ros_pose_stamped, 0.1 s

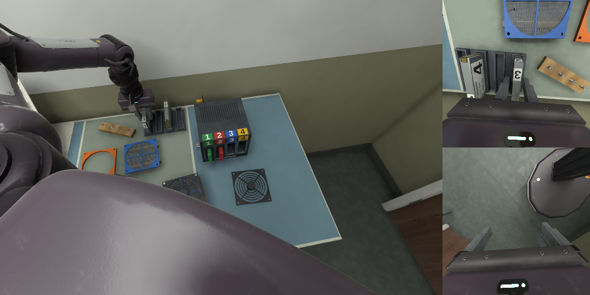R 64 -367 770, 0 0 -100, 0 100 0, 110. L 421 536 854, 0 0 -100, -62 78 -1, 28. Base. Head 29 60. Camera 111 34 1502, 44 24 -87, 48 -88 0
right_pose: {position: {x: 0.0637, y: -0.3671, z: 0.7701}, orientation: {x: 0.000, y: -1.000, z: 0.001, w: 0.001}}
right_gripper: {position: 0.1100}
left_pose: {position: {x: 0.4211, y: 0.5361, z: 0.8535}, orientation: {x: -0.329, y: 0.944, z: -0.002, w: 0.001}}
left_gripper: {position: 0.0282}
base: {forward: 0.0000, left: 0.0000, turn_left: 0.000}
head: {pan: 0.498, tilt: 1.045}

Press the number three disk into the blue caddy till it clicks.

right_pose: {position: {x: 0.0639, y: -0.3670, z: 0.7701}, orientation: {x: 0.000, y: -1.000, z: 0.001, w: 0.002}}
left_pose: {position: {x: 0.4211, y: 0.5365, z: 0.8533}, orientation: {x: -0.329, y: 0.944, z: -0.002, w: 0.002}}
left_gripper: {position: 0.0002}
